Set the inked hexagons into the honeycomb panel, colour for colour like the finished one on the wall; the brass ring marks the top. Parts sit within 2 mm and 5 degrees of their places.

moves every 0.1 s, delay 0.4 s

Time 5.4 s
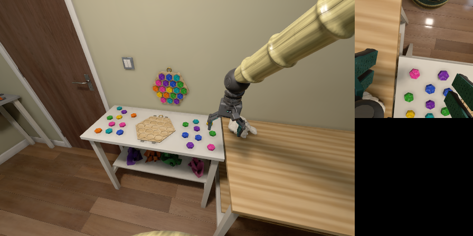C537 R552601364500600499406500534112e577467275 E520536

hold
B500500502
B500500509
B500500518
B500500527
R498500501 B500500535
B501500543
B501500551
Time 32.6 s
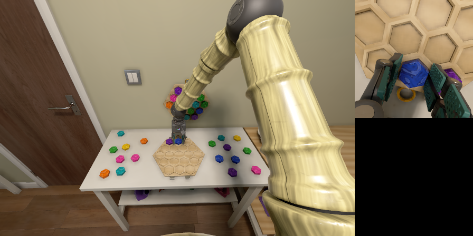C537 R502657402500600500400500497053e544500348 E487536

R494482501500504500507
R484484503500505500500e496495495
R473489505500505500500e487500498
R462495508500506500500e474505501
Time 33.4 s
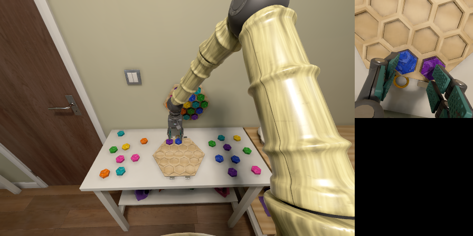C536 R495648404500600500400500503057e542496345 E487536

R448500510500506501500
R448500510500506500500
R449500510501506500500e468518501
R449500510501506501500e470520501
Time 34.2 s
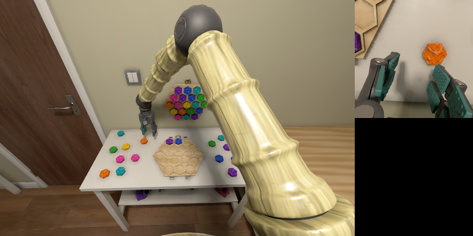C537 R452647412501600500402501522057e511509347 E487536

R450502510501506501500e474532502
R452503510501506501500e481537507
R456505510500506501500e485541510
R463506508500506500500e485538506
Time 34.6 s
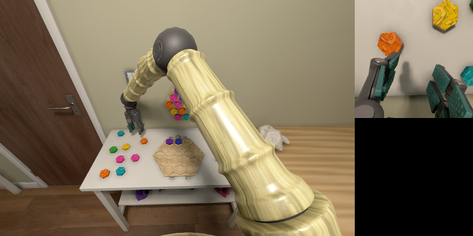C537 R430647417501600499405501530057e497520346 E487536

R471506506501506500500e488532504
R481506503501505501500e493522503
R490505502501503501500e498513503
R496503501
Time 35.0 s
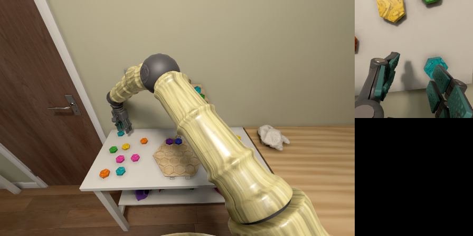C537 R409648421500600499408501539057e487535348 E487536

R499501500500501500500
hold
hold
hold
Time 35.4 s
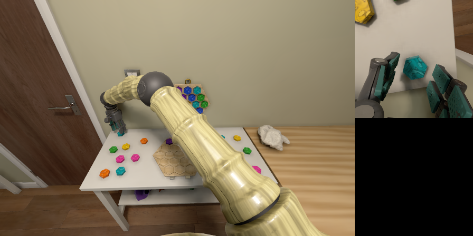C537 R400651423500600500411500545057e483547350 E487536

R500499500
R500499501
R500499501
hold
hold
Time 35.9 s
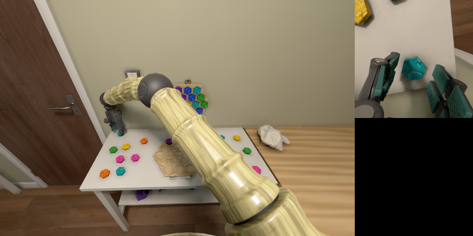C537 R399652423500600500411501546057e483547350 E487536

R501505500500499500500
R501510500500498500500
R500513501
R500512501501499501500
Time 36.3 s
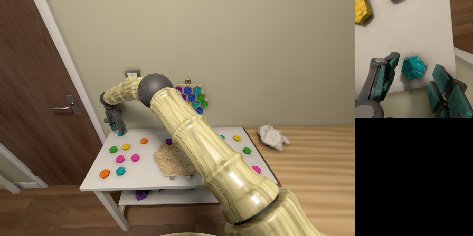C537 R399651423500600500411500546057e483547350 E487536

R500510500
R501506499500499500500
R500504500
R499502500
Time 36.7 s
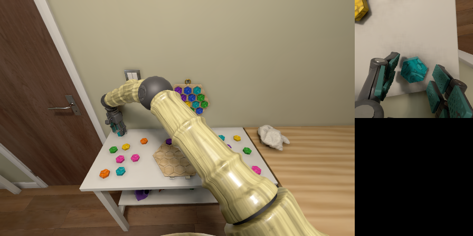C537 R399656423500600500410500544057e483550351 E487536

hold
R500500499
R500500500500500500480
R500500500
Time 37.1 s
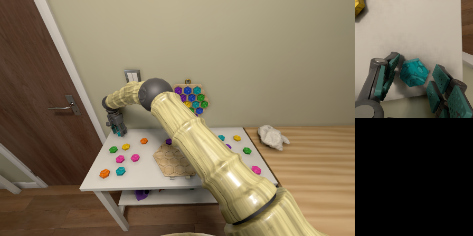C537 R400658424500600500410500543057e483551351 E487536

hold
hold
hold
R500500500500500500492
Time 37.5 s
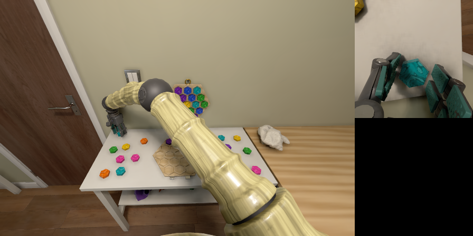C537 R399658424500600500410500543046e482552351 E487536

hold
hold
hold
hold
hold
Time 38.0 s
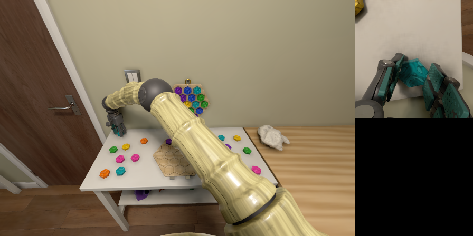C537 R400658423500600500410500543043e482552351 E487536

R500501499
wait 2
R500496500
R500491500
R502484500500499500500
R506480499500497500500
R516480497500496500500
R527482495500495500500
R540483494500495500500e534460505
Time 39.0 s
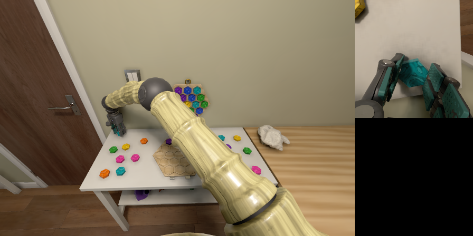C537 R400657423500600500410500543043e483551351 E487536

R549485491499495500500
R552492490499495500500
R552497490499494499500
R551500490499494499500
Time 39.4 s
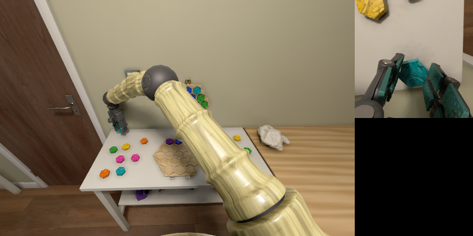C537 R406649422500600501408499538043e488539351 E487536

R552500491499495499500e538478503
R553500491500495500500e541479502
R553500491500495500500e540479500
R552499490499495499500e538481499
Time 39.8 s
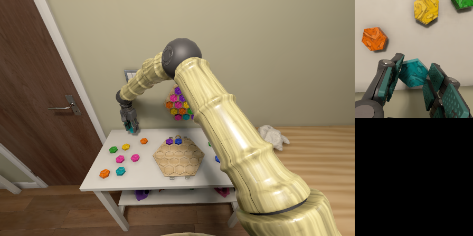C537 R428645418499600501405499530043e505523352 E487536

R552499490499495499500e538483499
R552500491499495499500e538485498
R553500491500495500500e538486497
R551500491500495500500e538487495
